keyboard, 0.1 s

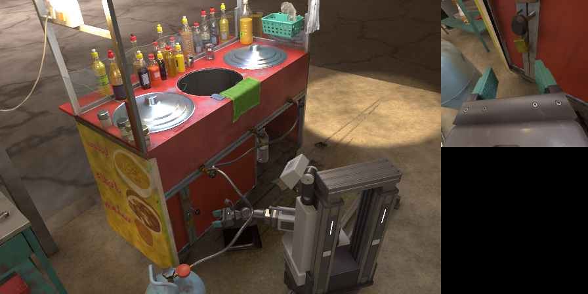R -130 1431 1325, -98 20 2, 3 0 100, 70. Base. Camera 1680, -4 58 82, 100 7 0

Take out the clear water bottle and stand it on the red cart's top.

B 1 -2 -0.1
